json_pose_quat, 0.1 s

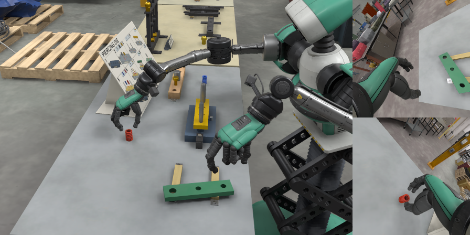R 734 -59 61, 0 0 -100, 100 6 0, 36, tips 15 21 124, 24 72 125, 6 72 125, -10 40 66, -22 39 60. L 496 398 215, 0 0 -100, -98 -19 0, 66, tips 15 -6 125, 24 -87 125, 6 -87 126, -10 -40 66, -22 -39 59. Base. Camera 733 1115 782, -13 -85 -51, -99 14 0
{"right": {"position": [0.734, -0.059, 0.061], "rotation": [0.000, 0.686, 0.728, 0.000], "gripper": 0.036, "thumb": [0.015, 0.021, 0.124], "index": [0.024, 0.072, 0.125], "middle": [0.006, 0.072, 0.125], "ring": [-0.010, 0.040, 0.066], "little": [-0.022, 0.039, 0.060]}, "left": {"position": [0.496, 0.398, 0.215], "rotation": [0.002, -0.771, 0.636, 0.001], "gripper": 0.066, "thumb": [0.015, -0.006, 0.125], "index": [0.024, -0.087, 0.125], "middle": [0.006, -0.087, 0.126], "ring": [-0.010, -0.040, 0.066], "little": [-0.022, -0.039, 0.059]}, "base": [0.000, 0.000, 0.000]}

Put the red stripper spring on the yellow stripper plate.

{"right": {"position": [0.732, -0.061, 0.042], "rotation": [-0.001, 0.687, 0.727, 0.000], "gripper": 0.028, "thumb": [0.015, 0.024, 0.124], "index": [0.024, 0.067, 0.125], "middle": [0.006, 0.067, 0.125], "little": [-0.021, 0.039, 0.059]}, "left": {"middle": [0.006, -0.088, 0.126], "little": [-0.021, -0.040, 0.059]}}
